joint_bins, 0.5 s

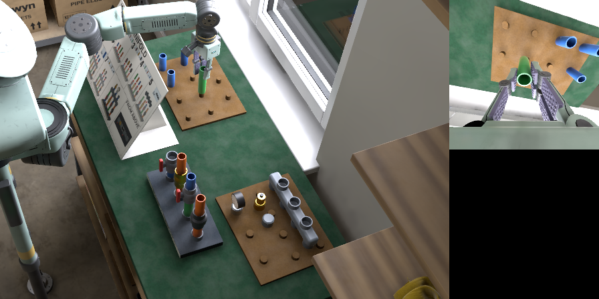R joints -63 99 86 78 82 96 150, 774 236 883, 1 0 -100, -24 97 0, 24. Torso joints 611. Base. Camera 121 -1113 2431, 30 53 -79, 91 -40 8

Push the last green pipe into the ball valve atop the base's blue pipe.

119 141 109 192 107 136 81 0 128 128 128 128
